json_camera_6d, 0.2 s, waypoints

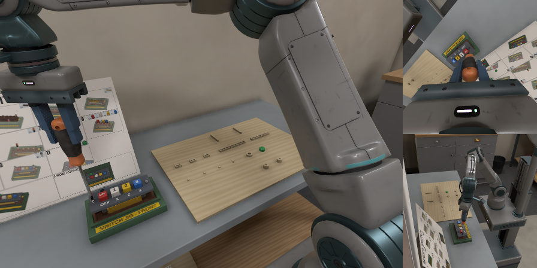R -248 3 390, 3 85 52, -99 -3 10, 31. Camera 1270, -4 -87 -49
{"arm": {"position": [-0.248, 0.003, 0.390], "rotation": [-0.098, 0.519, -0.849, -0.995, -0.027, 0.098], "gripper": 0.031}}

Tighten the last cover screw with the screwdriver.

{"arm": {"position": [-0.252, 0.008, 0.394], "rotation": [-0.823, 0.328, -0.463, -0.564, -0.391, 0.727], "gripper": 0.022}}
